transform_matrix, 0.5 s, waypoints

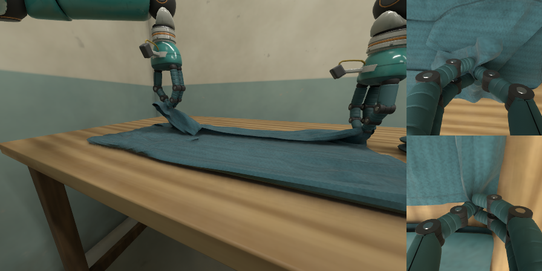R 627 -77 59, 0 -1 -100, 98 18 0, 0, tips 0 -6 146, 12 5 147, -12 6 147. L 452 370 106, 4 1 -100, -18 98 0, 0, tips 0 8 147, 12 -7 148, -12 -6 148. Base. Head 34 15. Camera 165 53 116, 80 55 -26, 57 -82 0
right matrix: -0.178 0.984 0.003 0.627 0.984 0.178 -0.009 -0.077 -0.009 0.002 -1.000 0.059; gripper: 0.000; thumb: 0.000 -0.006 0.146; index: 0.012 0.005 0.147; middle: -0.012 0.006 0.147
left matrix: -0.983 -0.177 0.040 0.452 -0.177 0.984 0.006 0.370 -0.041 -0.001 -0.999 0.106; gripper: 0.000; thumb: 0.000 0.008 0.147; index: 0.012 -0.007 0.148; middle: -0.012 -0.006 0.148
base: 0.000 0.000 0.000
head: 0.602 0.260

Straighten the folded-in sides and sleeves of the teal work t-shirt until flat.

right matrix: -0.178 0.984 0.002 0.620 0.984 0.178 -0.009 -0.078 -0.009 0.000 -1.000 0.047; thumb: 0.000 0.009 0.139; index: 0.012 -0.006 0.141; middle: -0.012 -0.005 0.142
left matrix: -0.984 -0.179 0.011 0.432 -0.179 0.984 -0.006 0.365 -0.010 -0.008 -1.000 0.073; thumb: 0.000 -0.008 0.139; index: 0.012 0.006 0.142; middle: -0.012 0.006 0.142
